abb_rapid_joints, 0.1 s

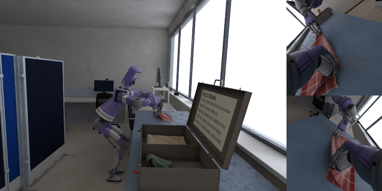R joints 115 59 -75 98 114 -71 -51, 509 -180 67, 0 2 -100, 6 100 2, 0, tips 16 43 122, 21 57 124, 5 58 125, -12 54 122. L joints 113 53 -84 108 103 -57 -35, 482 96 14, 0 -1 -100, -11 99 -1, 3, tips 16 -42 121, 21 -57 124, 4 -62 124, -12 -60 122. Torso joints 289. Base. Camera 307 -2294 543, 1 99 -12, 100 -1 3
T_ROB_R: MoveAbsJ [114.5,58.6,-75.2,97.9,114.5,-71.1,-51.4], vmax, fine, tool0;
T_ROB_R: g_MoveTo 0.0;
T_ROB_R: Set_thumb [16.2,43.4,122.3];
T_ROB_R: Set_index [21.2,57.2,124.4];
T_ROB_R: Set_middle [4.6,58.2,124.6];
T_ROB_R: Set_ring [-12.2,54.0,121.8];
T_ROB_L: MoveAbsJ [113.3,52.8,-83.8,108.4,102.6,-56.7,-34.7], vmax, fine, tool0;
T_ROB_L: g_MoveTo 2.9;
T_ROB_L: Set_thumb [16.0,-41.7,120.8];
T_ROB_L: Set_index [21.0,-57.4,123.5];
T_ROB_L: Set_middle [4.2,-61.8,123.8];
T_ROB_L: Set_ring [-12.2,-59.9,122.0];
Set_torso [289.1];
Set_base [0.0,0.0,0.0];

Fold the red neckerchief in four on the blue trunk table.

T_ROB_R: g_MoveTo 0.1;
T_ROB_R: Set_thumb [15.9,49.2,119.8];
T_ROB_R: Set_index [20.5,51.6,122.4];
T_ROB_R: Set_middle [4.3,55.3,123.3];
T_ROB_R: Set_ring [-12.2,54.5,121.7];
T_ROB_L: MoveAbsJ [113.3,52.6,-83.8,108.4,102.5,-56.7,-34.5], vmax, fine, tool0;
T_ROB_L: g_MoveTo 0.0;
T_ROB_L: Set_thumb [15.8,-45.4,119.9];
T_ROB_L: Set_index [20.2,-54.3,122.5];
T_ROB_L: Set_middle [4.2,-59.1,123.6];
T_ROB_L: Set_ring [-12.2,-57.3,122.0];
Set_base [0.0,-0.1,0.0];
